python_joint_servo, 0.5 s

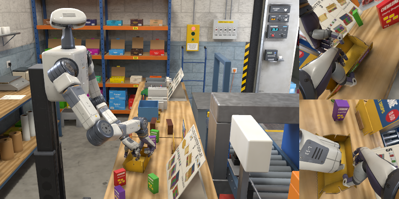R joints 36 24 -71 89 36 -67 22, 452 -51 68, -25 -22 -94, 73 60 -33, 42, tips 15 9 115, 13 89 116, 6 44 74, -10 40 66, -21 39 60. L joints 9 22 -62 95 -9 -41 40, 391 -14 21, 11 -8 -99, -82 56 -14, 29, tips 18 -16 107, 16 -76 108, 6 -44 75, -10 -40 66, -22 -39 59. Torso joints 912. Base. Camera 500 -1611 890, -1 96 -29, 100 1 1
right.servo_j([0.636, 0.425, -1.236, 1.560, 0.623, -1.162, 0.379])
right.gripper.move(0.042)
right.move_thumb(0.015, 0.009, 0.115)
right.move_index(0.013, 0.089, 0.116)
right.move_middle(0.006, 0.044, 0.074)
right.move_ring(-0.010, 0.040, 0.066)
right.move_little(-0.021, 0.039, 0.060)
left.servo_j([0.158, 0.389, -1.089, 1.653, -0.149, -0.709, 0.692])
left.gripper.move(0.029)
left.move_thumb(0.018, -0.016, 0.107)
left.move_index(0.016, -0.076, 0.108)
left.move_middle(0.006, -0.044, 0.075)
left.move_ring(-0.010, -0.040, 0.066)
left.move_little(-0.022, -0.039, 0.059)
torso.move(0.912)
base.move(0.000, 0.000, 0.000)

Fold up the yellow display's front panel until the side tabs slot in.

right.servo_j([0.631, 0.422, -1.243, 1.557, 0.629, -1.160, 0.372])
right.gripper.move(0.036)
right.move_index(0.018, 0.078, 0.116)
right.move_middle(0.006, 0.044, 0.075)
right.move_little(-0.022, 0.039, 0.060)
left.servo_j([0.184, 0.378, -1.089, 1.633, -0.124, -0.707, 0.679])
left.gripper.move(0.014)
left.move_thumb(0.013, -0.021, 0.104)
left.move_index(0.016, -0.076, 0.107)
left.move_middle(0.006, -0.044, 0.074)
left.move_little(-0.021, -0.039, 0.060)
